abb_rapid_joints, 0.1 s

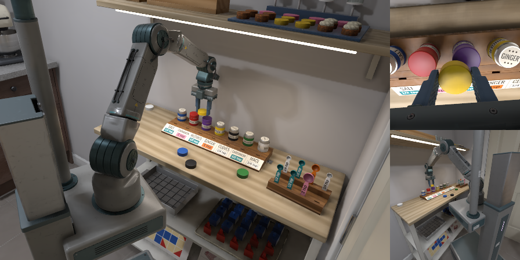R joints -40 36 -19 87 12 59 -6, 565 257 964, 1 -1 -100, 41 -91 1, 45. Torso joints 495. Base. Camera -134 -684 1544, 50 71 -50, 84 -55 6
MoveAbsJ [-40.2,35.9,-19.2,86.8,12.3,59.2,-6.4], vmax, fine, tool0;
g_MoveTo 45.1;
Set_torso [495.4];
Set_base [0.0,0.0,0.0];

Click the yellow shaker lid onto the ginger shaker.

MoveAbsJ [-35.5,36.9,-20.8,85.2,13.6,60.1,-9.6], vmax, fine, tool0;
g_MoveTo 35.0;
Set_base [0.1,0.0,0.0];
